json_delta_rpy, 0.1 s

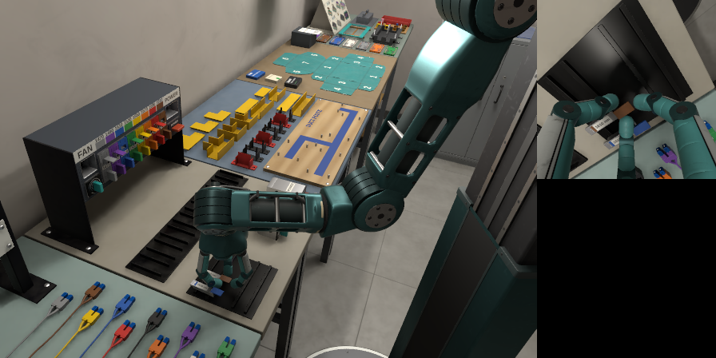R 411 -16 29, -6 3 -100, 6 100 3, 22, tips 0 -20 153, 16 9 152, -17 10 152. Base. Camera 395 551 684, -8 -81 -58, -100 4 7

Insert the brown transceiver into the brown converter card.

{"arm": {"grip": 0.10, "thumb": {"thumb_x": 0.0, "thumb_y": 5.5, "thumb_z": -1.0}, "index": {"index_x": -3.7, "index_y": -1.4, "index_z": 0.0}, "middle": {"middle_x": 3.5, "middle_y": -2.4, "middle_z": -0.7}}}
